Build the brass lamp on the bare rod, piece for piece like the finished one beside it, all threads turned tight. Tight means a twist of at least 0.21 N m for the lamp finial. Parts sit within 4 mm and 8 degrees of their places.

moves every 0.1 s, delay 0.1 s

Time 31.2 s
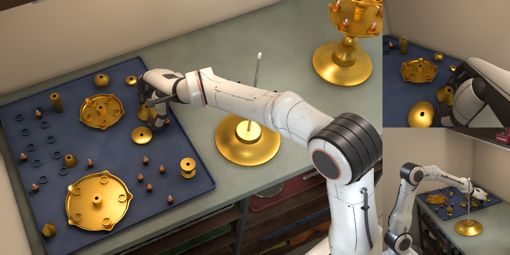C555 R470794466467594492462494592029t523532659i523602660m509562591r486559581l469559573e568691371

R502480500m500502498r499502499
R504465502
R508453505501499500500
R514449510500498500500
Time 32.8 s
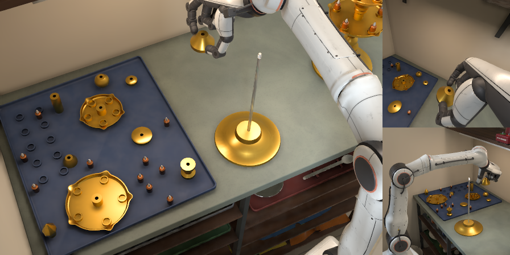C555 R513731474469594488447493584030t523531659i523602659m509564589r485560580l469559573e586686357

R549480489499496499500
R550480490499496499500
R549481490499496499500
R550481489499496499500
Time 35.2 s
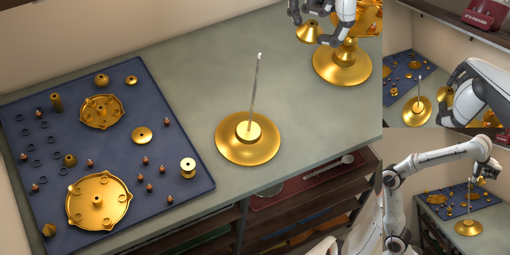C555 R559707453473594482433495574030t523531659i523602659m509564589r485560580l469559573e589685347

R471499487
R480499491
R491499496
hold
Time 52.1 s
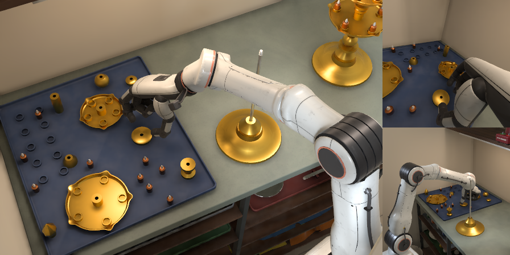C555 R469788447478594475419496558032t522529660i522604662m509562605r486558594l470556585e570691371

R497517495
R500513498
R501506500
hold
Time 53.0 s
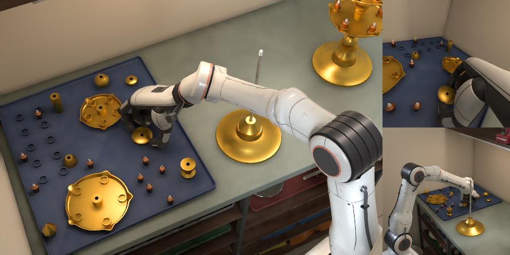C555 R468794446478594476419496558029t523531657i523601658m509562605r486558594l470556585e569691372

Rt501503498i501496499
Rt499500503i500498500
Rt500506502i501493498m500500496r500500496l501500497
Rt500513499i502487495
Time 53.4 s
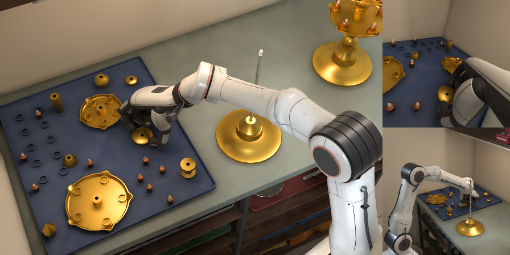C555 R468794446478594476419496558027t523532657i523600658m509562604r486558593l470556584e569691372

Rt500514497i502486495m500500495r500500496l501501496
Rt501515495i503486493m500500495r500500496l501501496
Rr500500496
Rm500500496r500500496l500501497
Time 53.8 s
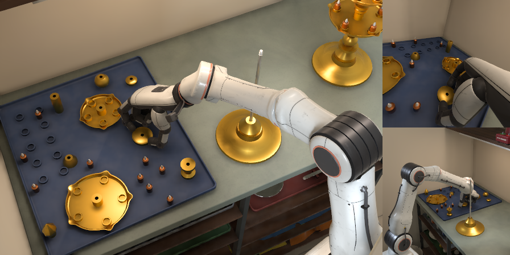C555 R468794446478594476419496558027t524533657i524600657m509562598r486557587l470557579e569691372

Ri502486494m500500496r499501496l500501497
hold
Ri502486495m500500496r500501496l500501497
Rm500500496r500501496l500501497
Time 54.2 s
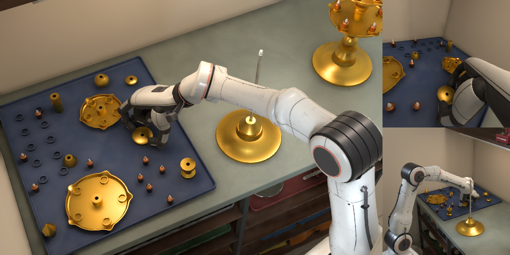C555 R468794446478594476419496558027t524533657i524600657m509562593r486558583l469558575e569691372

hold
Rm500502498r499502498l500501498
R500498500
R501488499
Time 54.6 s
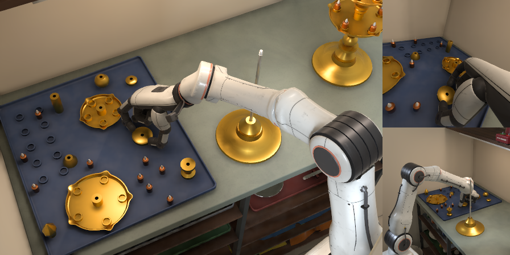C555 R468794446478594476419496558028t524533657i524600657m509564590r486560580l469560572e569691372

R502476499
R505460498
R510452497500501500500
R516449494500502500500
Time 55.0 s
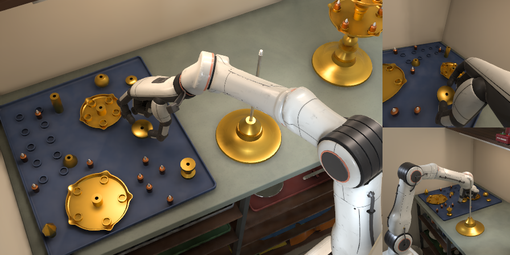C555 R470779445477594476419496559028t524533658i524600657m509564590r485560580l469560572e574689366

R520449493500502500500
R521449492500502500500
R521449492500502499500
R522448492499502499500
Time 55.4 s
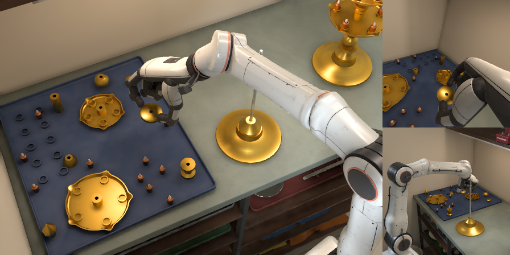C555 R480754441476595478422495563028t523533658i524600657m509564590r485560580l469560572e583686356

R522448492499502500500
R522449492
R522449492500501499500
R523450493499502499500
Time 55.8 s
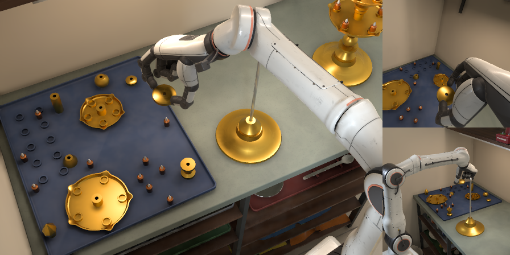C555 R488735438475594479424495565028t523533658i524600657m509564590r485560580l469560572e588685348

R525450493499502499500
R530454496499502499500
R535457498500502499500
R541463503500502500500
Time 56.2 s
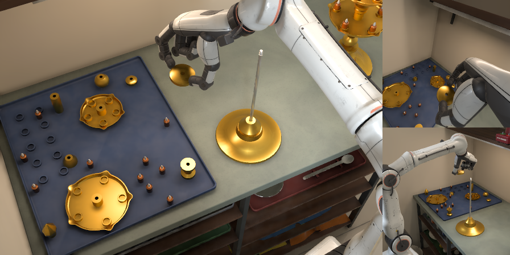C555 R501715437475595480427495568028t523533658i524600657m509564590r485560580l469560572e591685343

R545470506499502500500
R548479510
R551486513499501499500
R553493516499502498500
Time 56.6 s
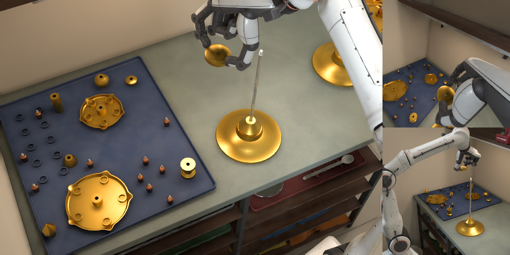C555 R521705441473594480429494570028t523533658i524600657m509564590r485560580l469560572e591685340

R552498517499502498500
R552501518500502499500t501516494i502487496m500500499r500501499
R552502518500502499500
R546502515
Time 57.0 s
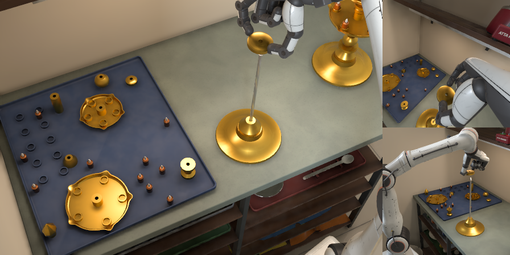C555 R544704448472594481432494573028t524533657i524601657m509564589r486561579l469560572e589685343

R537502512499501499500
R522504507
R508505502
R494505497500500499500
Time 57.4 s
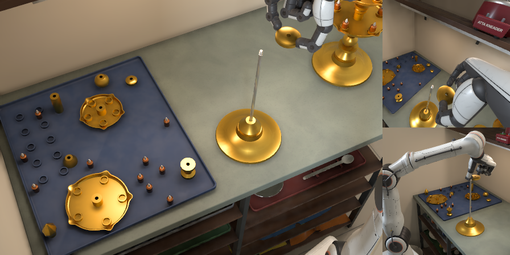C555 R554706451472594481433495574027t524534657i524601658m509564589r486561579l469560572e589685346

R486504494
R489502495
R496500498
hold
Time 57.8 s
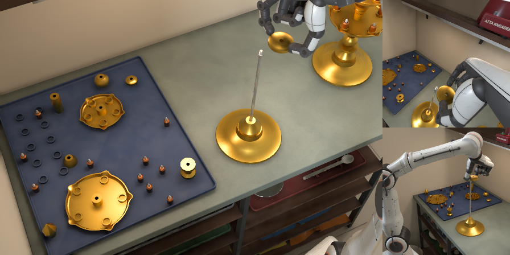C555 R550707449473594481433495574027t524534657i524601658m509564589r486561579l469560572e589685343

hold
hold
hold
R500500500
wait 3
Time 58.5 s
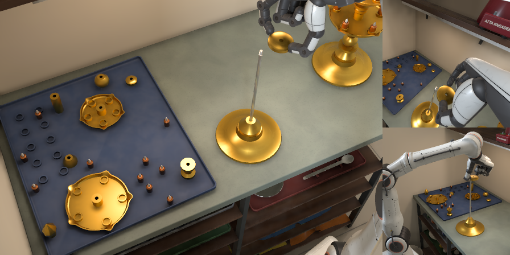C555 R550707450473594481433495574027t524534657i524601658m509564589r486561579l469560572e589685343

R490500497
R480500495
R476500494
R479501495
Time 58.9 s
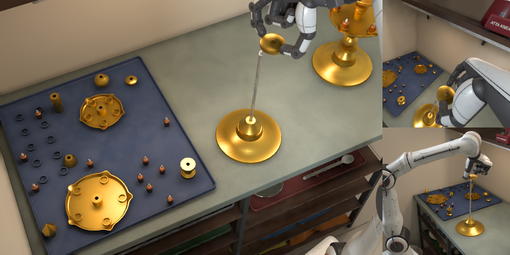C555 R542708448473594481433496574027t524534657i524601658m509564589r486561579l469560572e589685342

R487502497
R495503499
R499504499
R500504499
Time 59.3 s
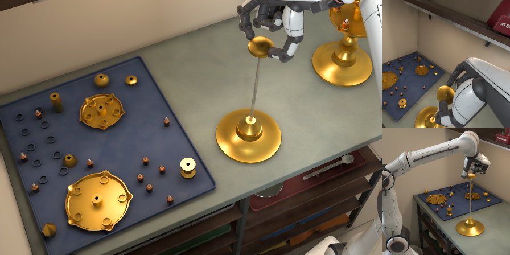C555 R539710447473594481433496574027t524534657i524601658m509564589r486561579l469560572e590685341

R501503499
R502501500
R501501501
R500501502
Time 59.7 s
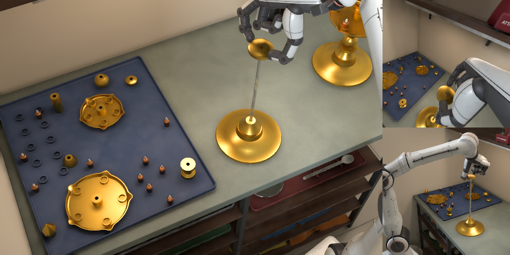C555 R540710447473594481433495574027t524534657i524601658m509564589r486561579l469560572e590685340

R499502502
hold
R498502500
hold
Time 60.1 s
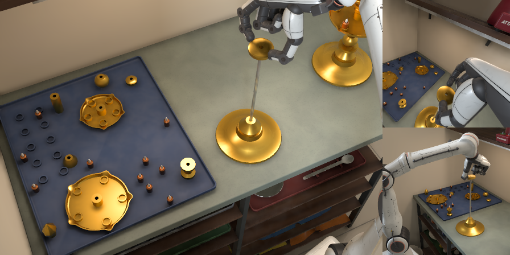C555 R539711447473594481433495574028t524533657i524600658m509564589r486561579l469560572e590685340

R499503499
hold
R500502500
R500501501
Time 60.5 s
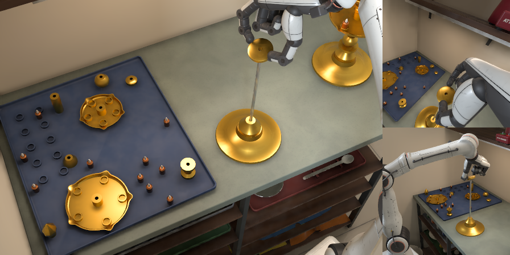C555 R539712447473594481433496574028t524533657i524600658m509564589r486561579l469560572e590685340

hold
hold
R500510500
R500522500
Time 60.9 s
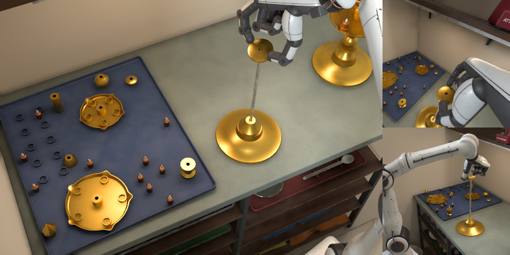C555 R540715447473594481433496574028t524533657i524600658m509564589r486561579l469560572e590685339

R499531500
R500533500
R500534500
R500535500
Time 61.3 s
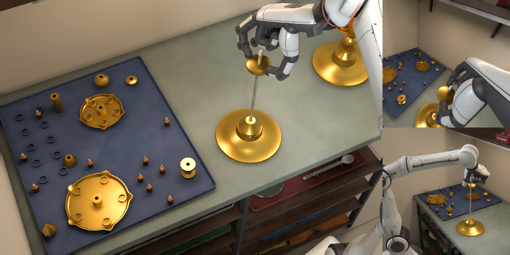C555 R539729447473594481433496574028t523533657i524600658m509564589r486561579l469560572e590686337

R500535500
R500535500t501516494i501487496
R500534500
R500535500
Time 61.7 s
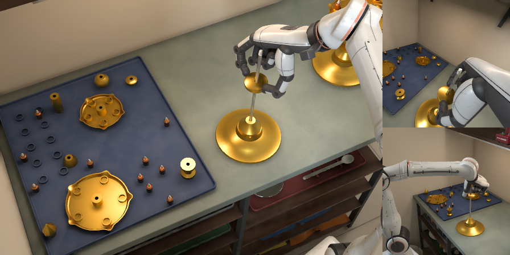C555 R539743447473594481433496574028t523533657i523601658m509564589r486561579l469560572e590686335

R500535500
R500535500
R500535500
R500535500
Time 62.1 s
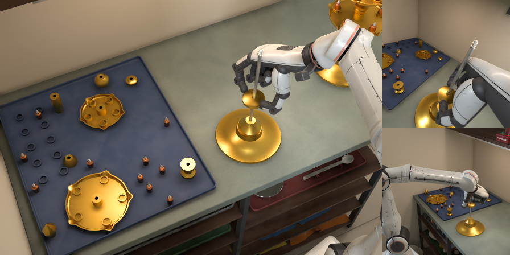C555 R539761447473594481433496574027t524534656i523601658m509564589r486561579l469560572e590686337

R500534500
R501534500t501515495
R500527500
R500520500i502486495
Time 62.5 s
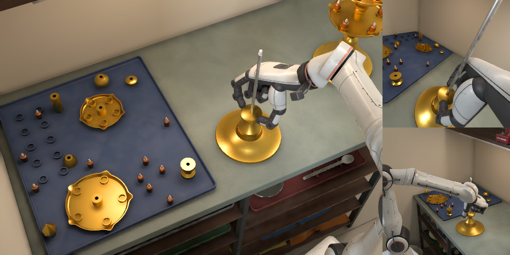C555 R539775447473594481433496574027t524534656i523601658m509564589r486561579l469560572e590685340

R500510500
hold
hold
Rt500511496i502490496
Rt500504499i501496499
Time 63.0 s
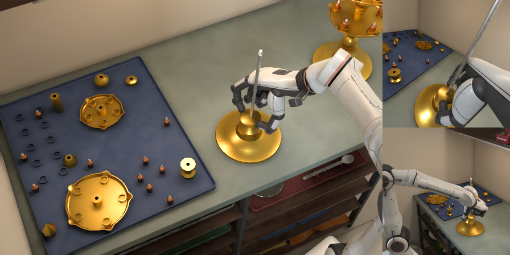C555 R539776447473594481433495574027t524534656i523601658m509564589r486561579l469560572e590685341

Rt500499501i500500501
Rt499499502i499502503
Rt499499504i499502504
Rt499499503
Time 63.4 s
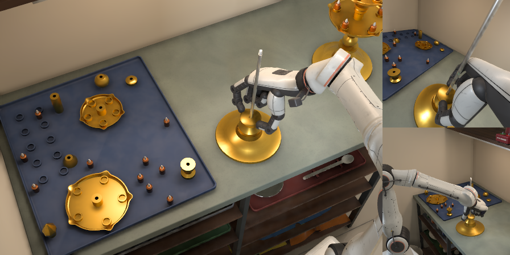C555 R539776448473594481433495574030t524532657i523602660m509564589r486561579l469560572e590685341

R501499499
R504493502t499501499
R506484505t499501500
R509476507t499500501m500499502r500499501l500499501
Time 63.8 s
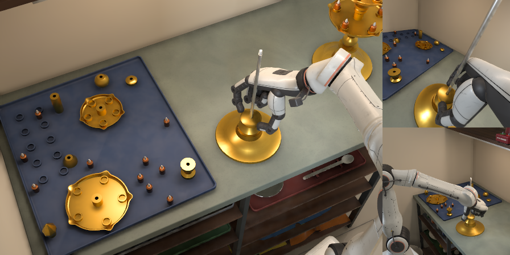C555 R541773449473594481433495574030t523532659i522603662m509564589r486561579l469560572e590685340

R511473508t500498501i500500499m500499508r501498506l500498505
R510476507t500498500i500501499m500497511r501498505l500498504
R507482505t500498500m500498510r500498509l501498508
R504490503m500500508l501500505
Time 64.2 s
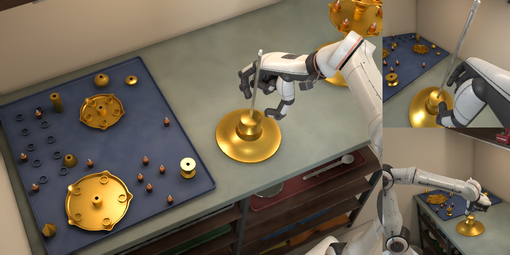C555 R544764451473594482433495574031t523530660i522603661m509561598r487558584l468557576e589685341

Rm500501505r499499506l500501504
Rl500500502
Rm500500502r500500503l500500502
Ri500501501m500500501
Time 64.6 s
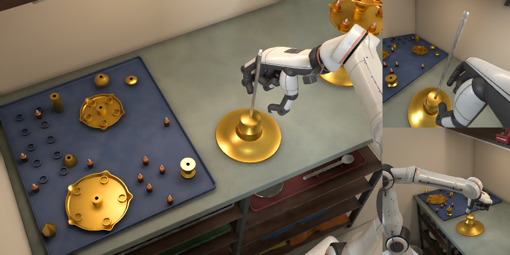C555 R545762452473594481433495574032t523529660i522604661m509562605r486557592l469557582e589685341

Rt500496504i499506506l501499501
Rt502483513i498519514l501499501
Rt500470515i498533514
Rt497467510i501534507l501499501
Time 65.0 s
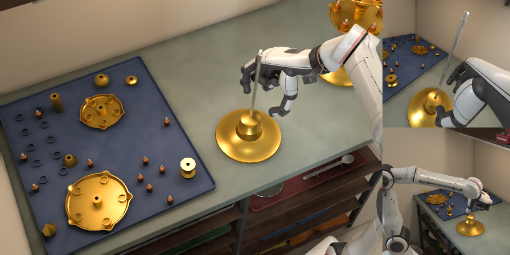C555 R545762452473594481433495574072t523505675i520634678m509562605r486557593l469556584e589685341

Rt501474502i502518501
Rt500485499i501508499
Rt500494499i500503499
Rt498498499
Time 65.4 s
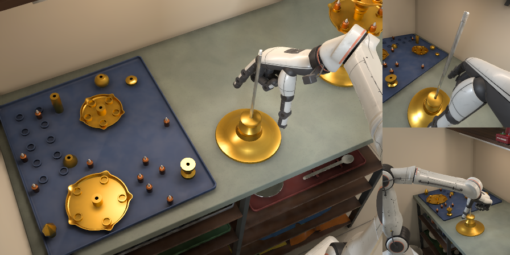C555 R545762452473594481433495574099t522484675i521647676m509562605r486557593l470555584e589685341

hold
hold
Rt500499500
hold
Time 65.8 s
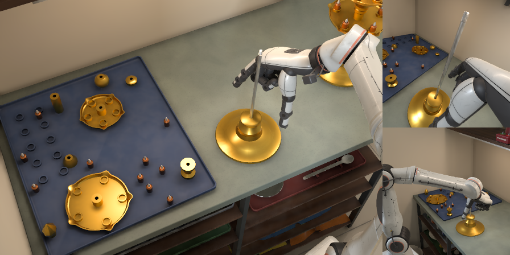C555 R545762452473594481433495574100t521484675i521648676m509562605r486557593l470555584e589685341

hold
hold
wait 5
R500492506t500502501i500492502
R499483514t500508502i500486502
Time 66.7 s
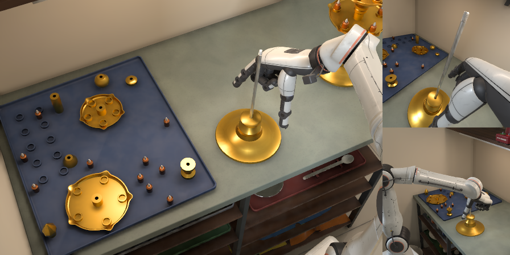C555 R545762452473594481433495574099t521484675i521648676m509562605r486557593l470555584e589685342

R495478520500500499500t500511501i500484501
R489476523t500514501i500488500
R479479522t500511500i500489500
R471484519t500511500i500488500
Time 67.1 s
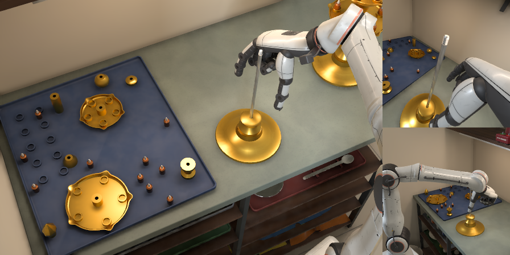C555 R540751462474595481433497574073t522500677i522627678m509562605r486557593l470555584e589685351

R461492515t500510500i500488500
R454498511501499500500t500510500i500489500
R451503507t500510500i500488500
R450506504t500510500i500488500
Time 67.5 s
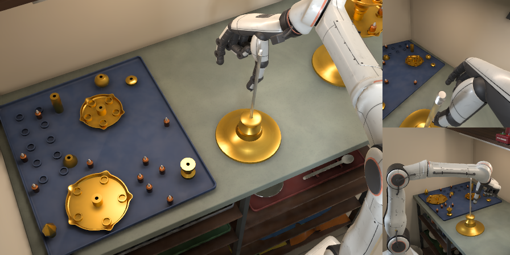C555 R524749468476595480432498573055t522511677i522613678m509562605r486557593l470555584e586686359

R450508502t500510500i500495500
R450509502t500510500i500496500
R450509503501500501500t500510500
R451510505t500501499i500495499
